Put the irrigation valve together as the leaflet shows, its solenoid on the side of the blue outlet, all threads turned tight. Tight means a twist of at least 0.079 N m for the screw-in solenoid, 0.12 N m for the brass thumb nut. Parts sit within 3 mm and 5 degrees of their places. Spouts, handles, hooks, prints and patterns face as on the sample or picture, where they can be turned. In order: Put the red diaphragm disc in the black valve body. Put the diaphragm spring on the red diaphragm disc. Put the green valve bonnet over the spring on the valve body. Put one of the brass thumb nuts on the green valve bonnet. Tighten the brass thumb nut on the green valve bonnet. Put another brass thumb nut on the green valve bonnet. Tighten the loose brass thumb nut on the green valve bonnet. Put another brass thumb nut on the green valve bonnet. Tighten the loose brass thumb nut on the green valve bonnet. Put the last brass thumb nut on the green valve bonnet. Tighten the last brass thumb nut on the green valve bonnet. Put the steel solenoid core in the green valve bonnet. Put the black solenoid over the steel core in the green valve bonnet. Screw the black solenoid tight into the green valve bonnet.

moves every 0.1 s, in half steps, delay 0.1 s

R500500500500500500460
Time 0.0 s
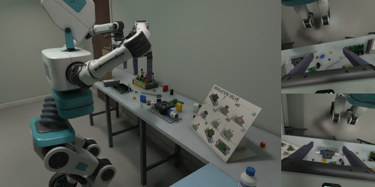C521 R498584524500600500448500585128e493529449 L461587601500600500448500585128e397531639

R510500495500502500460
R525502488500508500460
R547504476500512500460
R571504465500514500460
R585504458500514500460
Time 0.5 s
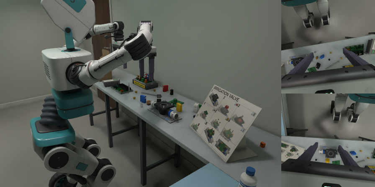C521 R508585518500600500455500589087e493532446 L461587601500600500448500585128e397531639

R590504454500516500460e499514480
R591504452498516499465
R592504455499514497500
R592506455499516497500
R592504455498516499500
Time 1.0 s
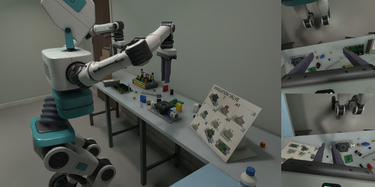C521 R533586505499600500469499595030e494537443 L461587601500600500448500585128e397531639

R591504456498514499500
R588504457499514497500e509498523
R573502464499514497500
R551500476499512497500
R529502488499506497500
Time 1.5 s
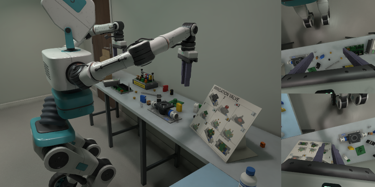C521 R554587495499600500482500598030e497538449 L461587601500600500448500585128e397531639

R512500496
hold
hold
hold
B505500505
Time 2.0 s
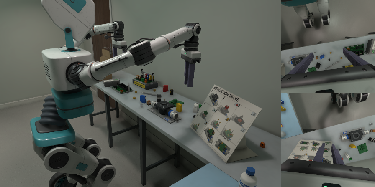C521 R555587494500600500483500598030e497538450 L461587601500600500448500585128e397531639

B517500517
B532501531
B545502544
R501502506 L499502504 B552502552
B554502553
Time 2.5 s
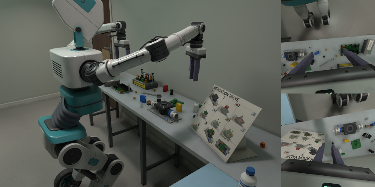C521 R573587527500600500470500595030e521538475 L465587620500600500437500578128e397531650

B550502549
B540502540
B526501527
L499498497 B511501512
R500498493 L501498496
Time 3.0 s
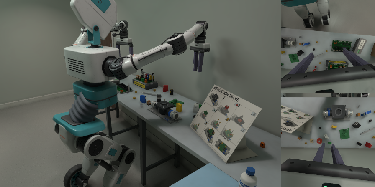C521 R586587563500600499458500591030e541538505 L467587641500600500428500569128e395531661

hold
hold
hold
hold
hold
R508514495
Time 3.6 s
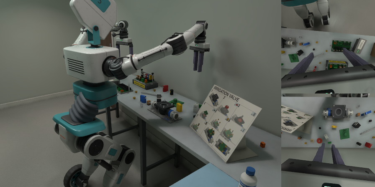C521 R585587561500600500458500591030e540538503 L466587640500600500428500569128e395531660

R519530489500502500500
R534554481500504500500
R544572476500504500500
R549580472500504500500
R551582473
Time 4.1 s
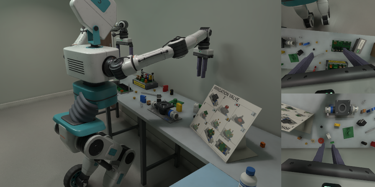C521 R593600557500600500460500592030e543545503 L466587640500600500428500569128e395531660

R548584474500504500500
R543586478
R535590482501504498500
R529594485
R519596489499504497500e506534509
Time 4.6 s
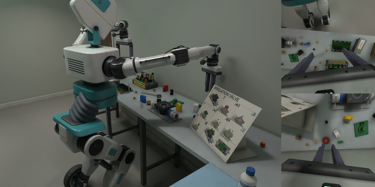C521 R605625551500600500463500593030e546556505 L466587640500600500428500569128e395531660

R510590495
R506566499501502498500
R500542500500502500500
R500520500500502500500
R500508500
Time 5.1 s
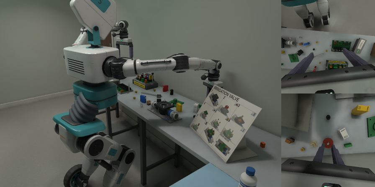C521 R607644549500600500466500594030e546563507 L466587640500600500428500569128e395531660

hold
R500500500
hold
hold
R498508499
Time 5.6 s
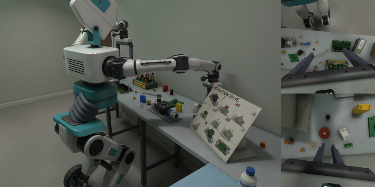C521 R607644549500600500466500594030e546563507 L466587640500600500428500569128e395531660

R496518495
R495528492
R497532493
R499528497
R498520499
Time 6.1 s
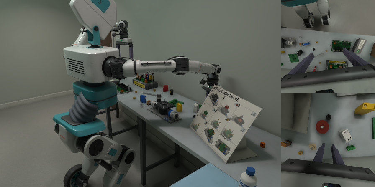C521 R606651548500600500466500594030e546566506 L466587640500600500428500569128e395531660

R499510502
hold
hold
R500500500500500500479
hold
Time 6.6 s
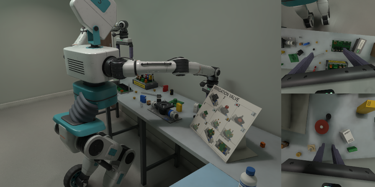C521 R606653548500600500466500594030e546566506 L466587640500600500428500569128e395531660

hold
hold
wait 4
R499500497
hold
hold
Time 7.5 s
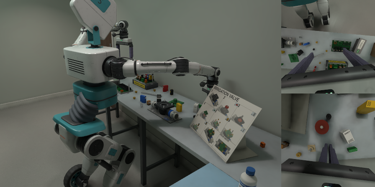C521 R606653548500600500466500594007e546566506 L466587640500600500428500569128e395531660

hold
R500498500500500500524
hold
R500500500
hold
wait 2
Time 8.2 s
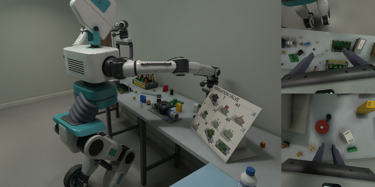C521 R606652548500600500466500594031e546566506 L466587640500600500428500569128e395531660

R500494500
R500482500
R500464500
R499446502
R500446500
R501460498
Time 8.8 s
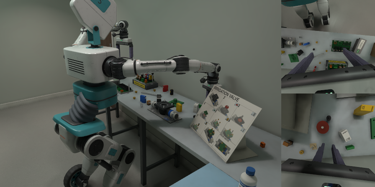C521 R606643548500600500466500594031e546562504 L466587640500600500428500569128e395531660

R500478500
R500490500
hold
hold
hold
hold
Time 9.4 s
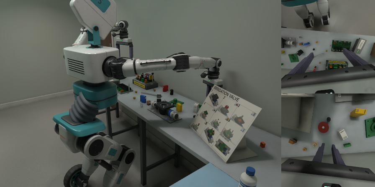C521 R606639548500600500466500594031e546560504 L466587640500600500428500569128e395531660

R497488501
R497470501
R492448502
R481434504e495468482
R461440505e490466465
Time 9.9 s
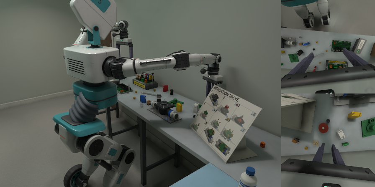C521 R604628548500600500466500594031e545556501 L467587640500600500428500569128e395531660

R443458506500502500500e491474458
R451478506501512503500
R465492506501526503500
R482498502499554502500
R494500501500578500500
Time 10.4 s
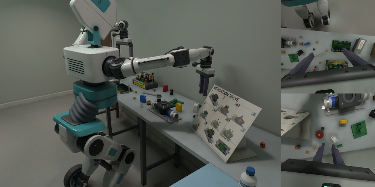C521 R593622550500600500488500599031e543552493 L466587640500600500428500569128e395531660

R500500500502588501500
R500500500502592501500
R500500500500592500500e501492506
R502500501500592500500
R502500501500592500500
